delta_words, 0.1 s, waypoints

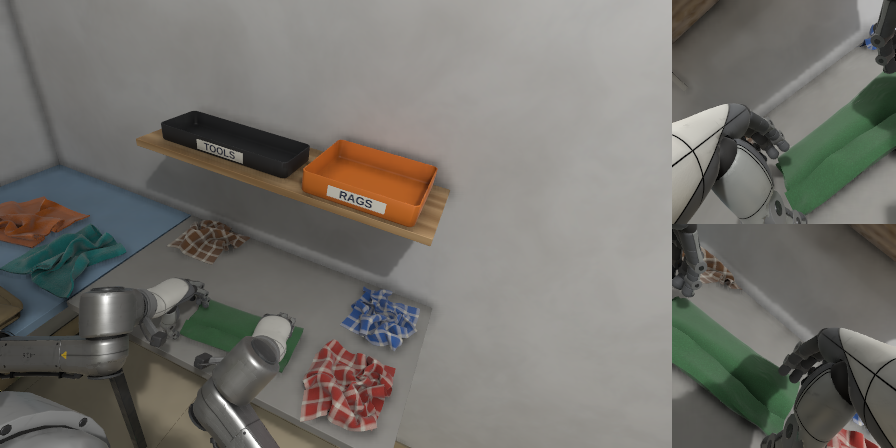R -51 692 503, 5 96 26, 20 -26 94, 71, tips 12 7 134, 25 95 136, 6 95 135, -12 95 131. L -239 692 571, 10 96 24, -37 26 -89, 72, tips 11 -7 134, 25 -95 135, 6 -95 136, -12 -95 132. Base. Camera 752, 7 57 82, 99 -13 0

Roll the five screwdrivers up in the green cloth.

R right 2 up 10 away 33 tipnear 8 tipleft 4t500500500i500500500m500500500r500500500 L right 13 up 10 away 18 tipnear 9 ccw 2 tipleft 1 close 1t500501500i500500500m500500500r500500500 B500500500
